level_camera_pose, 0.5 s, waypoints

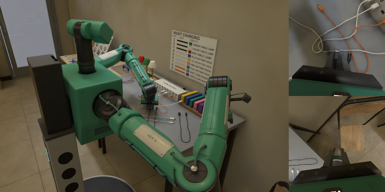R 324 507 690, 25 97 0, -2 0 -100, 25. L 44 708 1230, 6 86 50, 99 0 -11, 23. Base. Camera 723, 0 45 89, 100 -1 0
R581627422525597500498500400025 L511677557506586550599500489023 B500500500

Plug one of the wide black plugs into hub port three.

L510677557507587550599501485000
